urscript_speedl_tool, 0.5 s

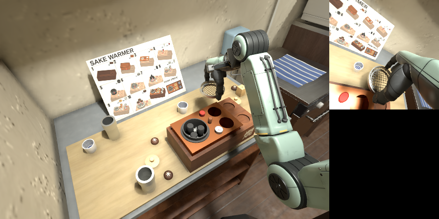R 161 464 559, 0 100 1, -22 -1 98, 63, tips 19 0 149, 19 109 150, 8 54 76, -13 52 67. Base. Camera 651, -5 72 69, 100 7 0

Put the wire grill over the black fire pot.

speedl(in_tool([0.145, -0.174, -0.026, 0.01, 0.00, 0.05]), a=5)
rq_move(151)
set_thumb([0.000, 0.000, 0.000])
set_index([0.000, 0.000, 0.000])
set_middle([0.000, 0.000, 0.000])
set_ring([0.000, 0.000, 0.000])
set_base([0.000, 0.000, 0.000])
